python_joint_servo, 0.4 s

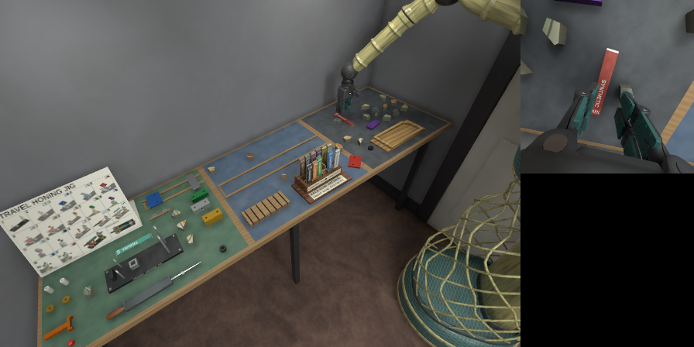R joints 109 41 19 78 126 39 -132, 805 -537 79, 4 -3 -100, 60 80 0, 38. Torso joints 828. Base. Camera 641 858 954, 35 -62 -71, -92 -38 -11
arm.servo_j([1.907, 0.711, 0.330, 1.355, 2.207, 0.688, -2.300])
arm.gripper.move(0.038)
torso.move(0.828)
base.move(0.000, 0.000, 0.000)

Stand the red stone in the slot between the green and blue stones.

arm.servo_j([1.864, 0.743, 0.394, 1.276, 2.256, 0.784, -2.401])
